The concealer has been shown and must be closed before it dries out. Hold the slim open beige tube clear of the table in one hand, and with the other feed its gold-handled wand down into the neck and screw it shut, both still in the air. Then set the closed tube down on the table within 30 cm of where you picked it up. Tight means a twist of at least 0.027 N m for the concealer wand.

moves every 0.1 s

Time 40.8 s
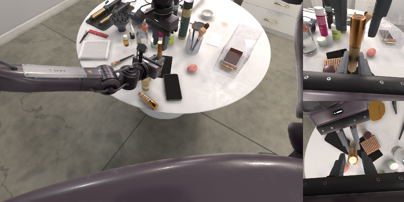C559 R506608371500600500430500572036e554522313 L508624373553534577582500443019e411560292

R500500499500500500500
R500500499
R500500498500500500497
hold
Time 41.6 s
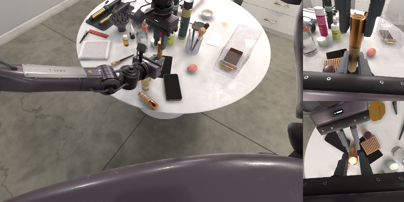C559 R506608371500600500430500572024e553522313 L508624373553534577582500443019e411560292

R500499499500500500497
hold
R500500499500500500497
hold
hold
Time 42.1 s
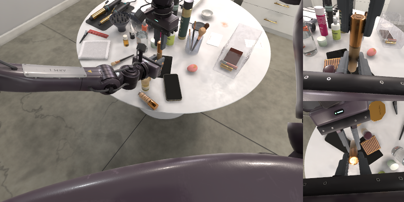C559 R506608371500600500430500572020e553522313 L508624373553534577582499443019e411560292

hold
R500499498
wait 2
R500500499501522500500 L500499499501497500500
R500500499500543500500e497507503 L500499499501495500500
R501501499500549500500e495504502 L500499499500494501500
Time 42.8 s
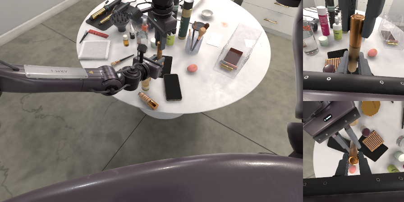C559 R506608371500600500457500590020e554523313 L508625373550534580585499447019e411561292

R500500499500550500500 L500499499501494501500
R500500498500550500500e497505502 L500499498501494500500
R500500499500550500500e495501500 L500499498501494500500
R500499499500550500500 L500498499501494500500
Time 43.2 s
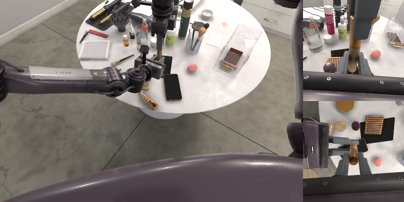C559 R506608371500600500531500595020e553524313 L508625373542534584589499455019e413562292

R500500499500550500500e496503501 L500498498501494500500
R500500499500550500500e495500500 L500499499501494501500
R500499499501550500500e496502501 L500498499501494500500
R500500498500550500500e496502501 L499499498501494500500
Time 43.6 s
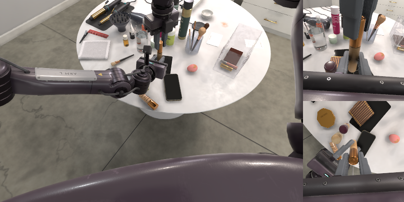C559 R506608371500600500589500546020e554524313 L507624373534534588593499464019e415564293

R500500498500550500500 L500499498501494500500
R500499499500550500500e496503501 L499498499501494500500
R500500499500550500500e495501500 L499499499501494500500
R500500499500550500500e496503501 L499498499501493500500
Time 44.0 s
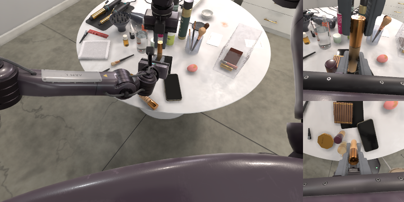C559 R506608371500600500596500472020e553524314 L507625373526534590596500473019e417566293

R500500499500550500500e497503501 L499499499501493500500
R500499499500550500500e496501500 L499498499501494500500
R500500499500550500500e495503501 L499499499501494500500
R500500498500550500500e498502500 L499499498501494500500
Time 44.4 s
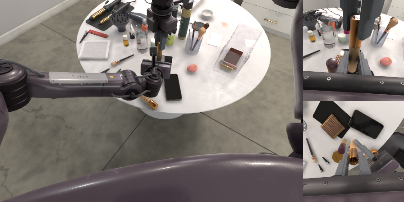C559 R506609371500600500549500413020e553524314 L507625374517534592598500482019e420569294

R500499498500550500500e497503501 L499499499500494500500
R500499499500550500500e496503501 L499498499500494500500
R500500498500550500500e496503501 L498499499500494499500
R500500498500550500500e497503501 L499499499501494499500
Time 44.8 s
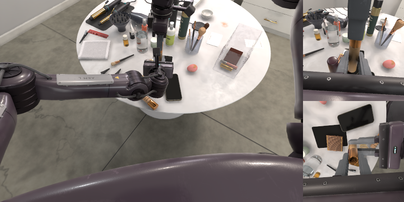C559 R506609371500600500484500401020e553524314 L507625373509534593600500490019e423572294

R500500498500550500500e497503501 L498499499501493500500
R500499498500550500500e496504502 L499499499500493500500
R500499498500550500500e496503501 L499499499500494500500
R499500498500550500500e496501500 L498499499500494500500
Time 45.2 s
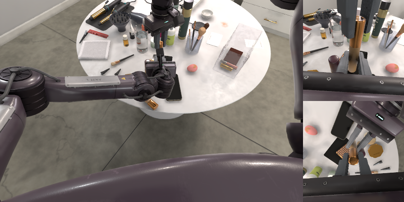C559 R506609371500600500415500448020e554525314 L507624373499534594600500501019e427575294

R499500498500550500500e496503501 L498499499500494500500
R499499498500550500500 L499499499500494500500
R500500498500547501500 L499499499500494500500
R500500498500529501500
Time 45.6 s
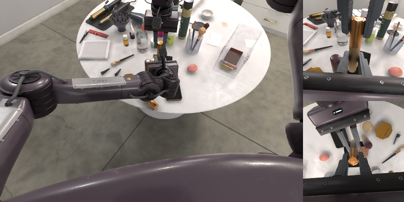C559 R506609371500600500401500512021e555527315 L506624374491534594600500510019e430577294

hold
hold
R499499498500500500500
hold
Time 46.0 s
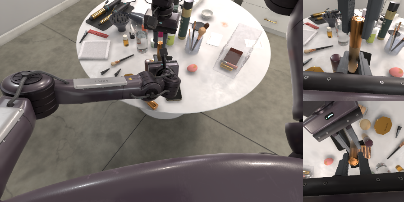C559 R506609371500600500404500528020e555528315 L506625373489534593599500511019e430578294

hold
L500499499
R500500498 L501499500
hold
L500498499
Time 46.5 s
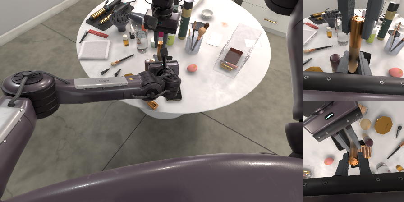C559 R506609371500600500404500528020e555528315 L506625374489534593599500511019e431578294

hold
hold
R499500497500500500520
hold
hold
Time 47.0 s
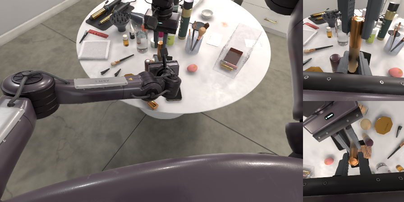C559 R506609371500600501404500528027e555527315 L506624374489534593599500511019e431578294

hold
hold
hold
R500495499e494496499 L499504499
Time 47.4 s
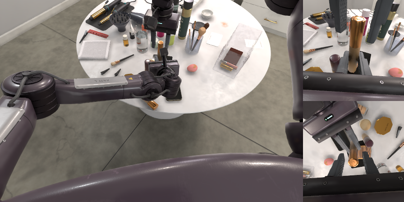C559 R506609371500600500404500528040e555528315 L506624374489534593599500511019e431578294

R500490499e492490497 L499511499
R501482498e493487495 L500522498
R504473497 L500533498500501500500
R513472496e503485493 L500537499
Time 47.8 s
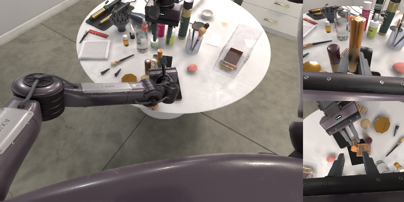C559 R508600371500600501404500528040e555522312 L507636374490534594599500511019e434579294

R525479495e513483491 L500537498500502499500
R532487495e520488492 L500535498
R533491495e522494494 L500531499
R529495495e518498496 L500525499
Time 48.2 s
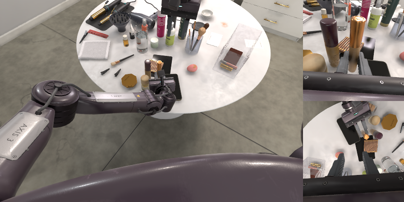C559 R522595369500600501404500528040e564516308 L507652374491534594600499509019e440584292

R521497496 L499518499
R511498497 L499512498
L498507498
R499498498
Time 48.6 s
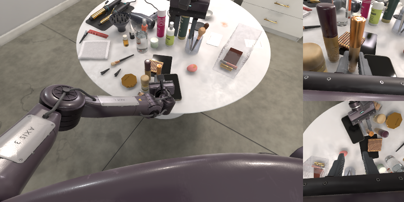C559 R526594369500600500404500528040e569515307 L507656374492534594600499509019e443587291

L499501499
hold
hold
hold
L499501499500500500516
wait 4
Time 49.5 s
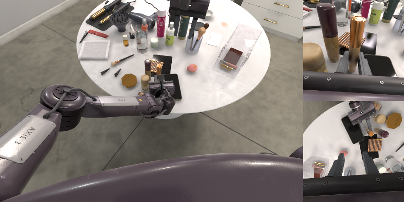C559 R526594369500600500404500528040e569515307 L507656374491534594600500509019e443587291

hold
hold
hold
hold
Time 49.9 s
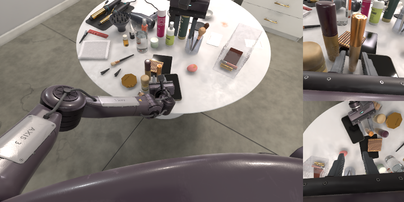C559 R526594369500600500404500528040e569515307 L507657374491534594600500509035e443587290

L500495495
L500490492
L500484488
L500480484
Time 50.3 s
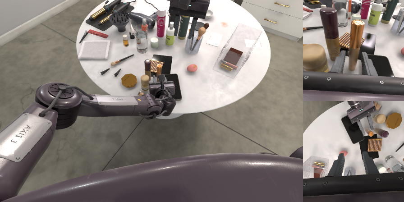C559 R526594369500600500404500528040e569515307 L507653371492534594600499509035e441585292

L500476482
L501472480
L502467480
L501466480
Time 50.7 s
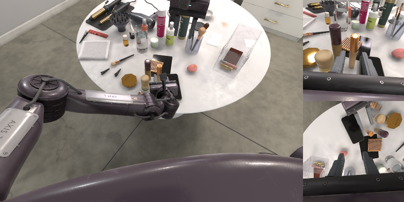C559 R526594369500600500404500528040e569515307 L508641362492534594600500509035e434580294

L501472484
L500481489
L499491494
hold
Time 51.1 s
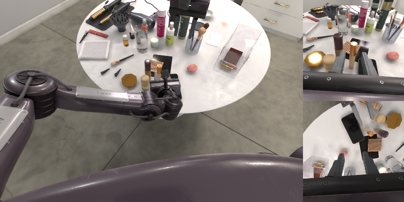C559 R526594369500600500404500528040e569515307 L508632358491534594600500509035e431577294

L500499499
hold
hold
hold
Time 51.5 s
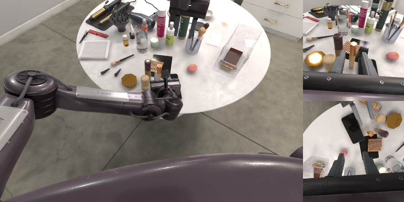C559 R526594369500600500404500528040e569515307 L508632358491534594600500509035e431577294

hold
hold
hold
hold
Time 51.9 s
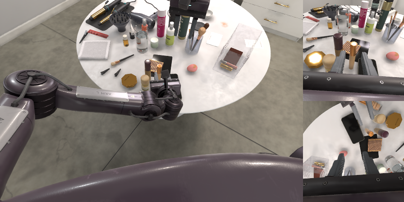C559 R526594369500600500404500528040e569515307 L508632358491534594600500509035e431577294

done
